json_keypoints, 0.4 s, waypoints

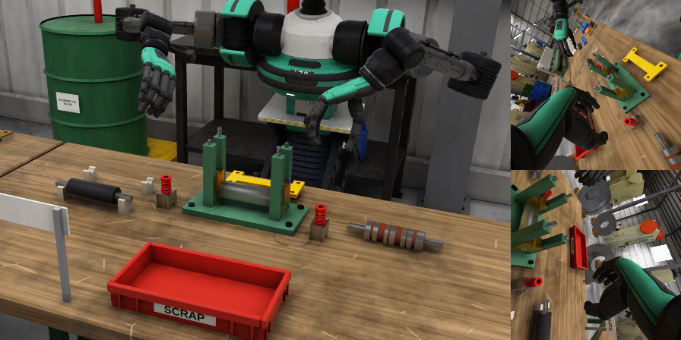R 586 -211 228, 55 -16 -82, 55 81 21, 48, tips 15 16 124, 21 78 125, 4 78 125, -12 79 122, -27 81 109. L 573 190 214, 27 -2 -96, -1 100 -2, 49, tips 15 -15 124, 22 -78 126, 4 -79 126, -12 -78 122, -27 -81 109. Base. Camera 1677 408 637, -87 -30 -40, -34 94 3
{"right": {"points": [519.4, -191.7, 326.3, 567.2, -238.8, 221.3, 604.1, -183.9, 235.2], "thumb": [14.7, 15.5, 123.8], "index": [20.7, 78.1, 125.1], "middle": [4.4, 78.1, 125.3], "ring": [-12.5, 78.9, 121.7], "little": [-27.4, 80.8, 109.4]}, "left": {"points": [540.8, 191.8, 329.5, 572.7, 223.9, 213.2, 573.7, 155.4, 214.7], "thumb": [15.0, -14.8, 124.3], "index": [21.5, -78.3, 125.8], "middle": [3.8, -78.5, 125.9], "ring": [-12.3, -78.3, 122.0], "little": [-27.3, -80.7, 109.0]}, "base": [0.0, 0.0, 0.000]}

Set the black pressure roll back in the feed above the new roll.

{"right": {"points": [587.6, -274.7, 330.5, 592.8, -309.2, 210.9, 648.7, -273.0, 221.8], "thumb": [14.6, 15.7, 123.9], "index": [20.6, 78.5, 125.2], "middle": [4.7, 78.8, 125.2], "ring": [-12.4, 78.4, 121.6], "little": [-27.3, 80.4, 109.3]}, "left": {"points": [579.7, 210.9, 263.0, 581.1, 245.2, 143.0, 581.1, 176.6, 143.0], "thumb": [15.0, -14.4, 124.3], "middle": [3.9, -78.9, 125.8], "ring": [-12.3, -78.3, 121.9], "little": [-27.3, -80.8, 109.0]}}
